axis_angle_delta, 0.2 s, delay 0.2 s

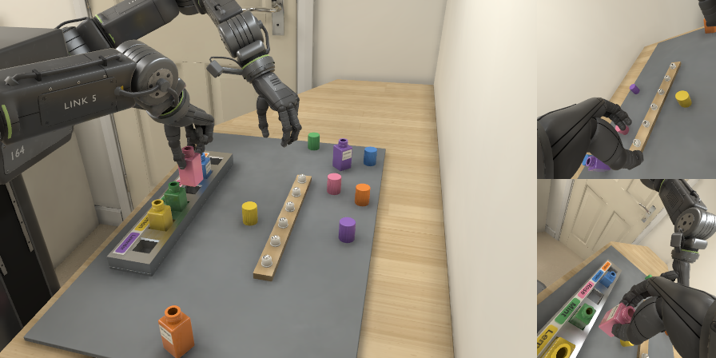R 457 -35 141, 0 -1 -100, 10 99 -1, 25, tips 13 20 104, 20 58 105, 6 58 105, -8 34 48, -18 34 43. L 571 115 123, -1 0 -100, -89 46 0, 40, tips 12 -13 104, 20 -66 105, 5 -66 105, -8 -33 55, -18 -32 50. Base. Camera 786 -661 499, -25 83 -51, 96 27 -3

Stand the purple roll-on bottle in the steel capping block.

right position: -3.8 6.4 -3.2; rotation: 0.03 0.12 0.99 5.0; gripper: 1.0; thumb: 0.2 2.2 -0.7; index: -0.1 -1.2 -0.3; middle: -0.1 -1.1 -0.4; ring: -0.1 0.1 -0.1; little: 0.0 0.1 -0.1
left position: 8.7 8.6 -1.2; rotation: 0.01 -0.04 -1.00 12.8; gripper: 4.0; thumb: 0.0 0.0 0.0; index: 0.0 0.0 0.0; middle: 0.0 0.0 0.0; ring: 0.0 0.0 -0.1; little: 0.0 0.0 0.0
base: 0.0 0.0 0.0
